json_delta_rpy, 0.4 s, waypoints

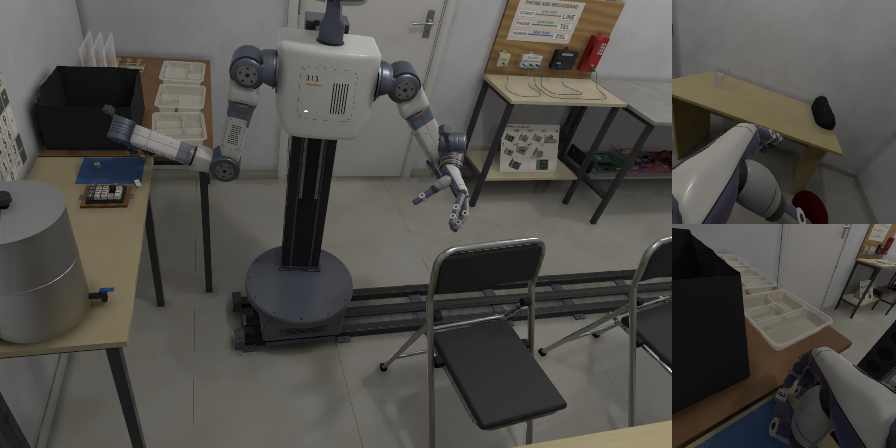R -80 -602 30, -32 -34 -88, -72 70 -1, 9, tips 17 30 106, 18 64 108, 7 44 74, -10 41 66, -21 39 59. L 495 262 274, 52 -65 -56, -81 -58 -7, 96, tips 15 12 123, 21 -106 124, 4 -106 125, -13 -107 122, -28 -104 102. Base. Camera 1414 -153 955, -77 15 -62, 8 99 13

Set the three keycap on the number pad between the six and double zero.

{"right": {"position": {"x": -4.7, "y": 1.9, "z": -9.0}, "rotation": {"roll": 0.4, "pitch": 0.3, "yaw": -6.0}, "grip": 0.10, "thumb": {"thumb_x": 0.1, "thumb_y": 0.0, "thumb_z": -0.1}, "index": {"index_x": -0.4, "index_y": 0.2, "index_z": -0.6}, "middle": {"middle_x": 0.0, "middle_y": 0.0, "middle_z": 0.1}, "ring": {"ring_x": 0.0, "ring_y": -0.4, "ring_z": -0.5}, "little": {"little_x": 0.3, "little_y": -0.1, "little_z": -0.2}}, "left": {"position": {"x": -1.0, "y": 0.2, "z": 0.5}, "rotation": {"roll": 0.0, "pitch": -0.1, "yaw": 0.0}}, "base": {"forward": 0.1, "left": 0.1, "turn_left": 0.0}}
